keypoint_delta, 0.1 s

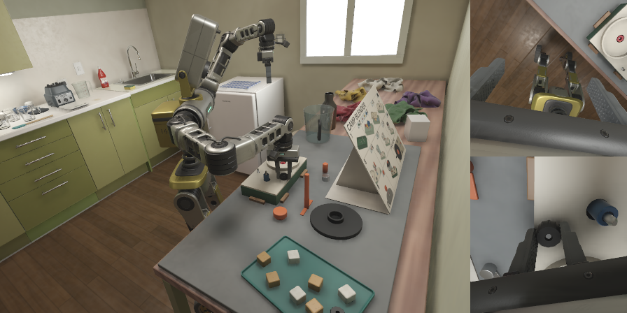R 121 568 871, 0 100 0, -95 0 30, 30. L 122 278 1248, 0 100 0, -10 0 -99, 110. Base. Camera 1589, -5 47 88, 99 12 0

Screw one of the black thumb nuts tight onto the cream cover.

R500500500472499506531500492 L500500500 B500500500
